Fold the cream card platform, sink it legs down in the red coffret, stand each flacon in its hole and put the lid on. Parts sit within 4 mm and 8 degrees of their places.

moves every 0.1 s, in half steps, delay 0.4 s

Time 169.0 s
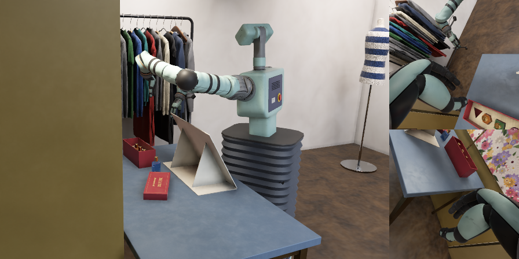C515 R475643838500600500447500415030t513518604i518561605m503561605e558597860 L449588728501600500492500400023t512478604i517442605m504443605e494557655

B503494541
B503493548
B504492554
B504491560
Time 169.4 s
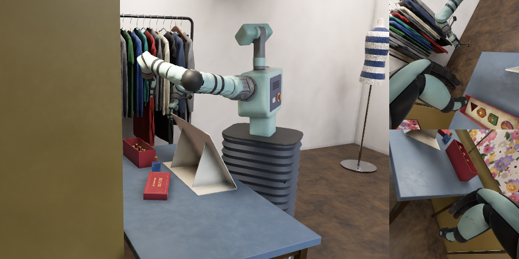C515 R469643832500600500453500412030t513518604i518561605m503561605e552597859 L451588720501600500498500400023t512478604i517442605m504443605e500557651

B504491564
B505491568
B506490573
B506489576
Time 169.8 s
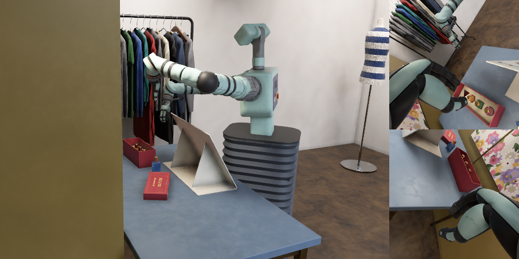C515 R458643816500600500467500406030t513518604i518561605m503561605e536597856 L457588703501600500514500401023t512478604i517442605m504443605e515557642

B506489579
B506489580
B506488581
B506488581
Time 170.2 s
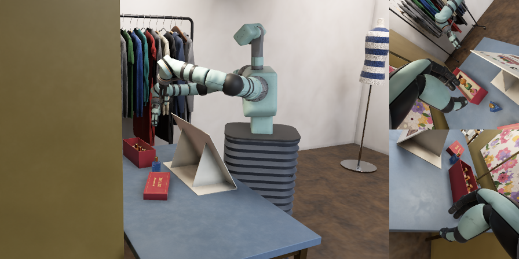C515 R447643790500600500488500401030t513518604i518561605m503561605e515597847 L470588680501600500535500406023t512478604i517442605m504443605e539557634

B506489580
B505489578
B505489576
B506490573
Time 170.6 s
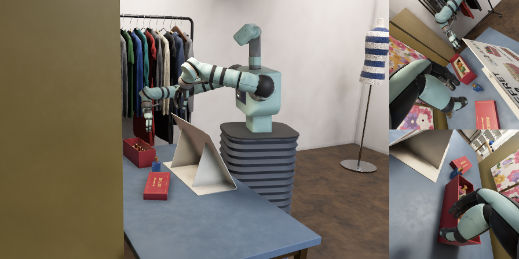C515 R441643759500600500513500401030t513518604i518561605m503561605e493597832 L491588658501600500557500418023t512478604i517442605m504443605e569557631

B506490570
B505491565
B504492560
B504492555
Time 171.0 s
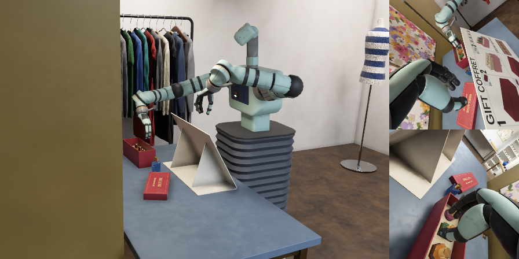C515 R443643729500600500537500407030t513518604i518561605m503561605e476597812 L516588643501600501575500434023t512478604i517442605m504443605e599557635

B503493549
B503494542
B502495535
B502496528
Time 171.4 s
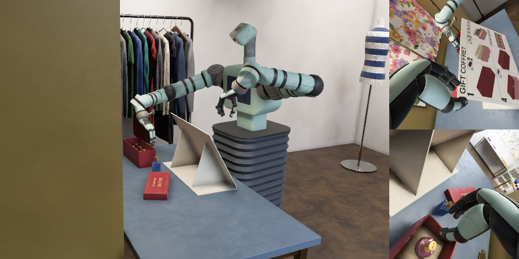C515 R450643705500600500554500416030t513518604i518561605m503561605e466597792 L538588635501600501587500450023t512478604i517442605m504443605e622557644

B502497520
B501498512
hold
hold
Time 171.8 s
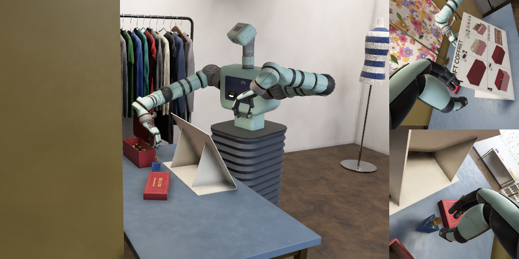C515 R457643691500600500564500423030t513518604i518561605m503561605e461597778 L553588633501600501592500461023t512478604i517442605m504443605e636557652

hold
hold
hold
R504512502
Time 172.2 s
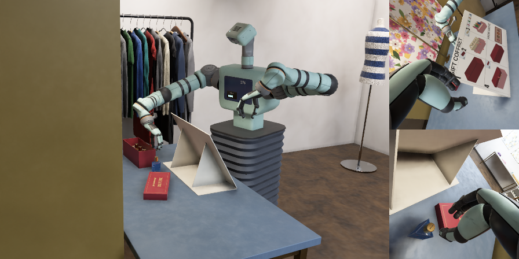C515 R458643688500600500567500425030t513518604i518561605m503561605e460597773 L557588632501600501593500464023t512478604i517442605m504443605e640557655

R506526505
R506526505
R506522503
R504512502
hold
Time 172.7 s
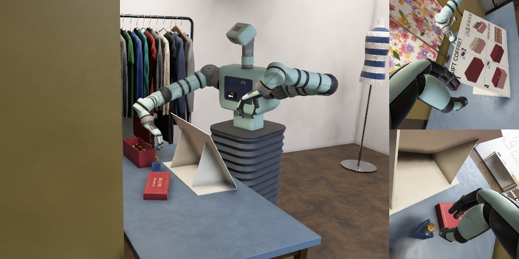C515 R459645688500600500567500425030t513518604i518561605m503561605e461598773 L557588632501600501593500464023t512478604i517442605m504443605e640557655

hold
hold
R495512510
R493528515
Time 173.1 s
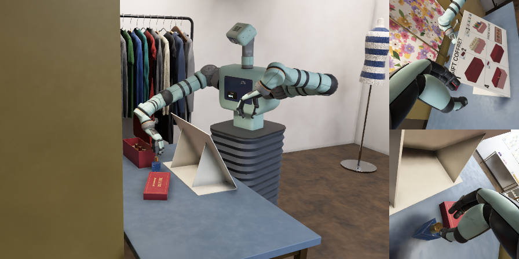C515 R460650688500600500566500425030t513518604i518561605m503561605e462601773 L556588632501600501593500464023t512478604i517442605m504443605e640557655

R495534512
R497532506
R502518504
hold
hold
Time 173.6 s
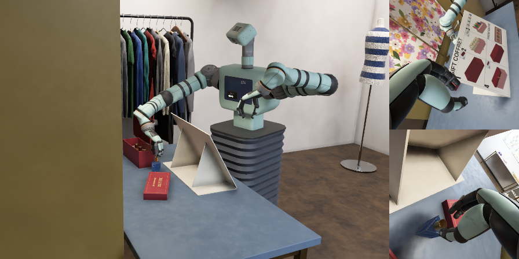C515 R459653689500600500566500425030t513518604i518561605m503561605e462602774 L557588632501600501593500464023t512478604i517442605m504443605e640557655

Rt500503500i500497500m500497500
Rt500509500i500492500m500492500
Rt500512500i500488500m500488500
Rt500503500i500498500m500499500
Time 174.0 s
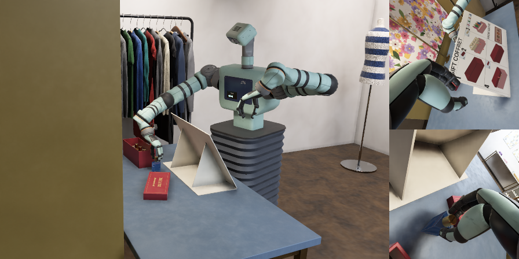C515 R459658690500600500566500425030t513518604i518561605m503561605e464604774 L556588632501600501593500464023t512478604i517442605m504443605e640557655

Rt501508498i500495499m500497499
Rt501511496i499493497m500498498
Rt501513496i499492497
Ri499491497m500496499
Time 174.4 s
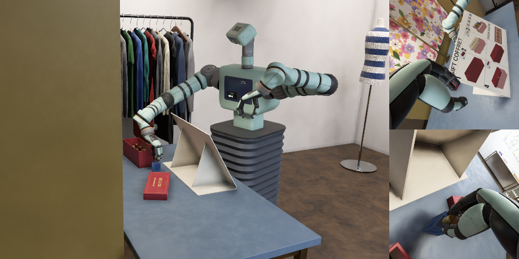C515 R459658690500600500566500425014t513526605i518553606m503552605e464604774 L556588632501600501593500464023t512478604i517442605m504443605e640557655

hold
hold
Rt501508497i500493498m500499499
R500492502
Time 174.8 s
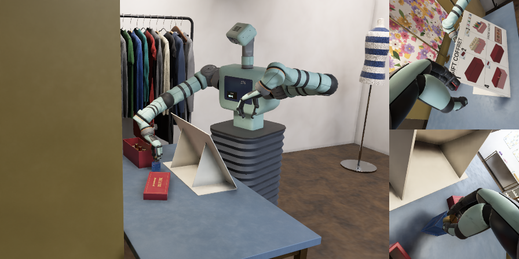C515 R459658690500600500566500425011t513528604i517553605m503552604e464604774 L556588632501600501593500464023t512478604i517442605m504443605e640557655

R500472502
R500446504t501508498
R499422506
R497408508t501509498i499492498m501498500
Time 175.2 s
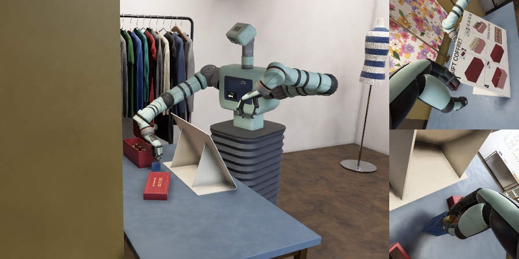C515 R459658690500600500566500425011t512528604i518553605m503551604e464604774 L556588632501600501593500464023t512478604i517442605m504443605e640557655

R493418515500508498500t502511496i499491497m501497499
R486436525502516498500t502513496i499490497
R483458527502524498500
R483476527504532498500
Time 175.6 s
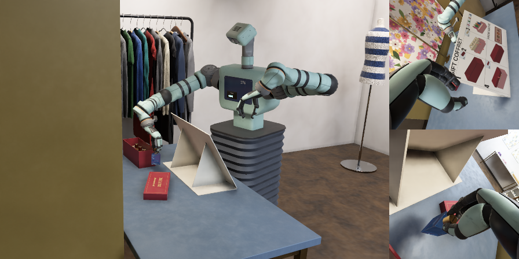C515 R458645690500600500566500425011t512528604i518553605m503552604e460600776 L556588632501600501593500464023t512478604i517442605m504443605e640557655

R483486529504536500500t501512496m500497499
R483488531504538500500e484482541
R481490532504536498500
R479490534504536498500
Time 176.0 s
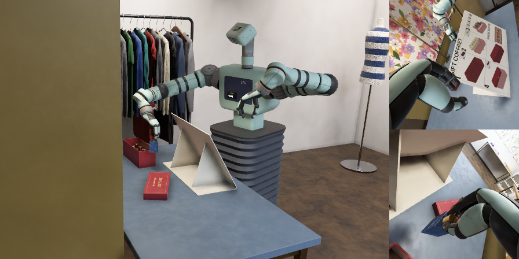C515 R455633694500600501554501416011t513529604i517553605m504551604e455594782 L556588632501600501593500464023t512478604i517442605m504443605e640557655

R479492534504536500500
R479492534504536500500
R479492534506536499500
R479492534506536499500
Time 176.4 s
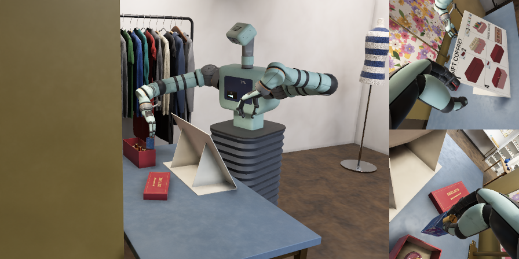C515 R451631701501600505529504404011t512529604i517553605m504552604e452590792 L556588632501600501593500464023t512478604i517442605m504443605e640557655

R479492532504536500500
R481492534504536500500
R481492534504536500500
R479492534506536501500
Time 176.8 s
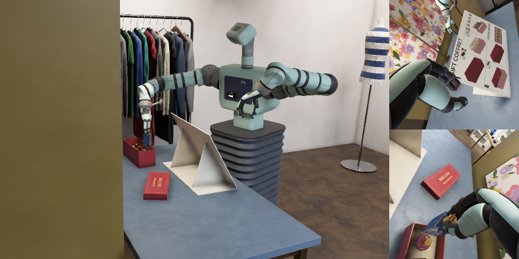C515 R446630708503600508500508400011t512529604i517553605m504552604e450587800 L556588632501600501593500464023t512478604i517442605m504443605e640557655

R477492534506536501500
R479492534504536500500
R479492534504536500500
R479490534506536501500
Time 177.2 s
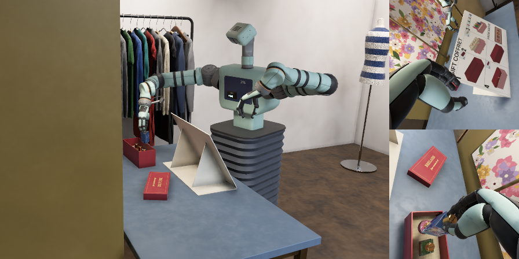C515 R441629715506599510472511405011t512529604i517553605m504552604e449583807 L556588632501600501593500464023t512478604i517442605m504443605e640557655

R481490534506536501500
R479492534504536500500
R479492532504536500500
R479492534506536501500
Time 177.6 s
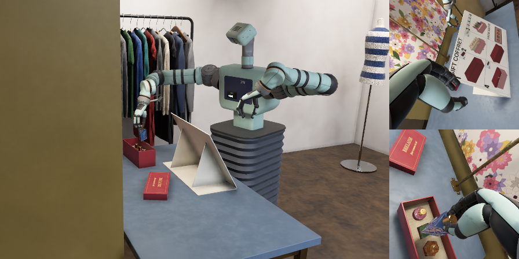C515 R436628723509599511447514417011t512529604i517553605m504552604e449579811 L556588632501600501593500464023t512478604i517442605m504443605e640557655

R479492534506536501500
R479492534504536500500
R481492534504536500500
R481492534506536501500
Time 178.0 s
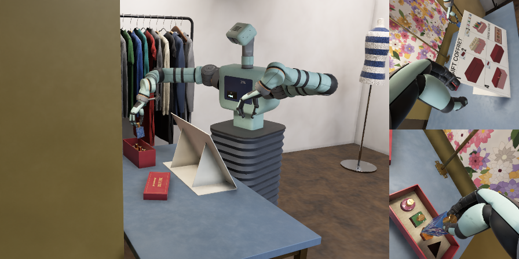C515 R431627730512599512426517435011t512529604i517553605m504552605e449575815 L556588632501600501593500464023t512478604i517442605m504443605e640557655

R479492534506538501500
R479492532504536500500
R481498530504534500500
R485510527504530500500
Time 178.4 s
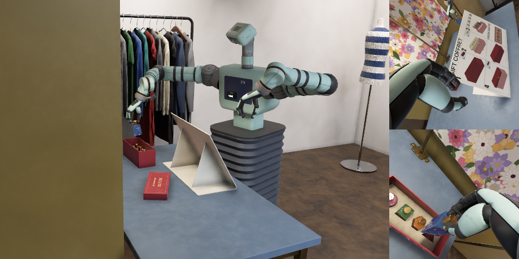C515 R427626737515598511411519459011t512529604i517553605m504552604e449572817 L556588632501600501593500464023t512478604i517442605m504443605e640557655

R490526517504518500500
R497536508
R502524504
R502506502
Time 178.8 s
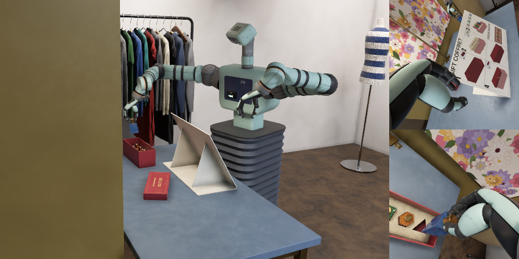C515 R422626744518598510403520486011t512529604i517553605m504552604e449570817 L556588632501600501593500464023t512478604i517442605m504443605e640557655

hold
hold
R506512499498496502500
R508530497498494504500
